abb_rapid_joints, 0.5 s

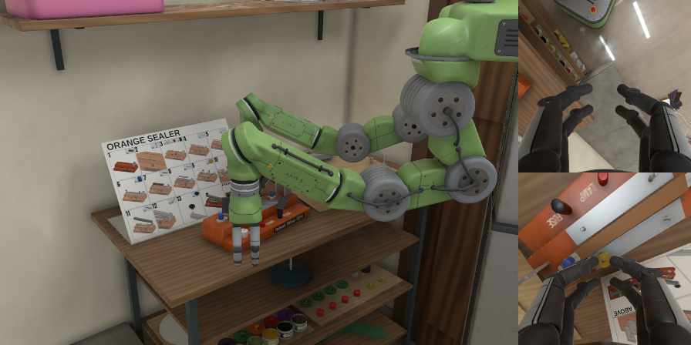R joints -15 28 26 60 118 150 96, 596 -63 95, 0 0 -100, 81 59 0, 14, tips 18 -15 146, 18 15 147, -18 15 147, -18 -15 147. L joints 25 -27 91 54 106 164 16, 423 360 144, 0 0 -100, -43 90 0, 35, tips 18 25 147, 18 -25 147, -18 -25 147, -18 25 147. Torso joints 689. Base. Camera 31 1192 716, 37 -85 -38, -92 -39 -1
T_ROB_R: MoveAbsJ [-14.6,28.2,26.0,59.6,117.9,150.4,96.3], vmax, fine, tool0;
T_ROB_R: g_MoveTo 14.4;
T_ROB_R: Set_thumb [18.3,-15.3,146.3];
T_ROB_R: Set_index [18.4,15.0,146.8];
T_ROB_R: Set_middle [-18.4,15.4,146.8];
T_ROB_R: Set_ring [-18.4,-15.4,146.6];
T_ROB_L: MoveAbsJ [25.4,-27.0,91.2,54.0,105.7,163.9,15.7], vmax, fine, tool0;
T_ROB_L: g_MoveTo 34.6;
T_ROB_L: Set_thumb [18.4,25.4,146.6];
T_ROB_L: Set_index [18.4,-25.2,146.8];
T_ROB_L: Set_middle [-18.4,-25.2,146.8];
T_ROB_L: Set_ring [-18.4,25.3,146.8];
Set_torso [688.6];
Set_base [0.0,0.0,0.0];

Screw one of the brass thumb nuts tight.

T_ROB_R: MoveAbsJ [-16.1,27.1,33.9,49.4,123.5,143.1,38.6], vmax, fine, tool0;
T_ROB_R: g_MoveTo 14.8;
T_ROB_R: Set_thumb [18.2,-15.1,146.3];
T_ROB_R: Set_index [18.4,15.1,146.8];
T_ROB_R: Set_middle [-18.4,15.1,147.0];
T_ROB_R: Set_ring [-18.4,-14.9,146.7];
T_ROB_L: MoveAbsJ [25.4,-27.0,91.2,54.1,105.7,163.9,15.7], vmax, fine, tool0;
T_ROB_L: g_MoveTo 35.1;
T_ROB_L: Set_thumb [18.4,26.0,146.7];
T_ROB_L: Set_index [18.4,-25.6,146.9];
T_ROB_L: Set_middle [-18.4,-25.6,146.9];
T_ROB_L: Set_ring [-18.4,25.6,146.9];
Set_base [-0.1,-0.2,0.0];
